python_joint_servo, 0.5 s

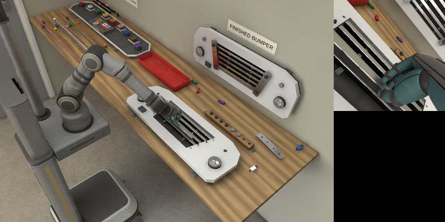R joints 38 27 -14 106 62 40 -97, 423 -289 101, 0 1 -100, 100 3 0, 7, tips 13 30 104, 20 50 105, 5 50 105. Torso joints 573. Base. Camera -224 -1059 1162, 44 56 -70, 78 -62 0
arm.servo_j([0.666, 0.476, -0.239, 1.844, 1.074, 0.689, -1.698])
arm.gripper.move(0.007)
arm.move_thumb(0.013, 0.030, 0.104)
arm.move_index(0.020, 0.050, 0.105)
arm.move_middle(0.005, 0.050, 0.105)
torso.move(0.573)
base.move(0.000, 0.000, 0.000)

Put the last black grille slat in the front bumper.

arm.servo_j([0.678, 0.502, -0.228, 1.841, 1.105, 0.667, -1.722])
arm.gripper.move(0.000)
arm.move_thumb(0.014, 0.043, 0.100)
arm.move_index(0.019, 0.044, 0.103)
arm.move_middle(0.005, 0.044, 0.102)
